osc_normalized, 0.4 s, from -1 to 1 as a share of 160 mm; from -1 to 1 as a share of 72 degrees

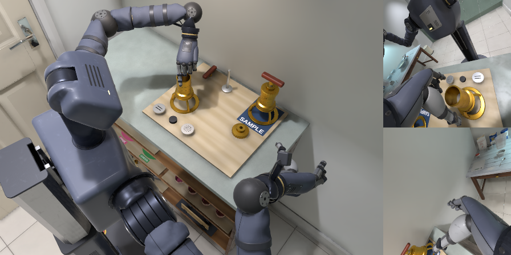R 456 -331 352, 75 56 -36, 51 -83 -22, 96, tips 15 -12 123, 21 106 124, 4 106 125, -13 107 122, -28 104 102. L 489 228 185, 0 0 -100, 73 68 0, 71, tips 15 12 123, 16 -104 124, 6 -43 76, -10 -40 66, -21 -39 60. Base. Camera -1 -492 1030, 35 47 -81, 80 -59 0

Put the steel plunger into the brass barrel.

[0.000, 0.000, 0.000, 0.000, 0.000, 0.000, -1.00, 0.000, 0.000, 0.000, 0.000, 0.000, 0.000, 0.000, 0.000, 0.000, 0.000, 0.000, 0.000, 0.000, 0.000, 0.000, 0.010, -0.008, 0.031, 0.010, 0.012, 0.042, -0.02, 0.006, -0.109, 0.014, 0.003, 0.091, 0.011, 0.000, 0.000, 0.000, 0.000, 0.000, 0.000, 0.000, 0.000, 0.000, 0.000, 0.000, 0.000]
